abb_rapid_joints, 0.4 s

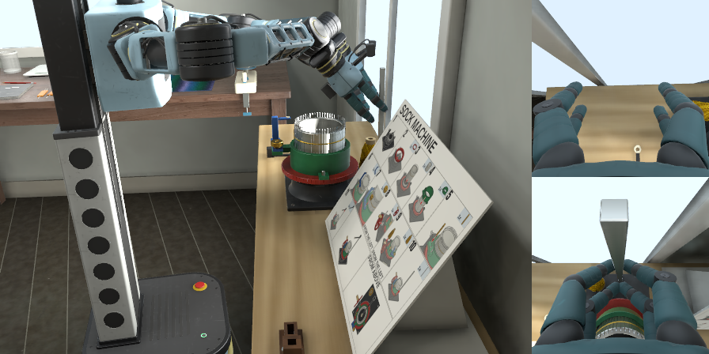R joints 111 66 -112 116 -123 64 -22, 573 -293 954, 66 -10 -74, -15 -99 0, 4, tips 19 -12 130, 19 9 130, -19 4 131, -19 -7 131. L joints 77 5 -73 65 -133 74 -43, 652 -29 907, 54 -11 -83, -19 -98 1, 100, tips 19 58 131, 19 -58 131, -19 -58 131, -19 58 131. Torso joints 623. Base. Camera 170 -1356 1321, 13 90 -42, 99 -16 -4
T_ROB_R: MoveAbsJ [110.5,66.0,-111.6,116.0,-122.6,63.7,-22.0], vmax, fine, tool0;
T_ROB_R: g_MoveTo 4.5;
T_ROB_R: Set_thumb [18.9,-11.6,130.1];
T_ROB_R: Set_index [18.6,9.1,130.2];
T_ROB_R: Set_middle [-18.6,4.2,130.7];
T_ROB_R: Set_ring [-18.6,-6.5,130.6];
T_ROB_L: MoveAbsJ [76.9,5.0,-72.6,64.7,-132.8,74.5,-43.3], vmax, fine, tool0;
T_ROB_L: g_MoveTo 100.1;
T_ROB_L: Set_thumb [18.8,58.2,131.5];
T_ROB_L: Set_index [18.6,-58.1,131.1];
T_ROB_L: Set_middle [-18.6,-58.3,131.2];
T_ROB_L: Set_ring [-18.6,57.9,130.6];
Set_torso [622.9];
Set_base [0.0,0.0,0.0];

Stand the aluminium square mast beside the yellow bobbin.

T_ROB_R: g_MoveTo 11.6;
T_ROB_R: Set_thumb [18.9,-16.3,130.4];
T_ROB_R: Set_index [18.6,13.6,130.3];
T_ROB_R: Set_middle [-18.6,8.6,131.0];
T_ROB_R: Set_ring [-18.6,-11.2,130.8];
T_ROB_L: g_MoveTo 99.9;
T_ROB_L: Set_index [18.6,-58.0,131.1];
T_ROB_L: Set_middle [-18.6,-58.3,131.1];
T_ROB_L: Set_ring [-18.6,58.0,130.6];
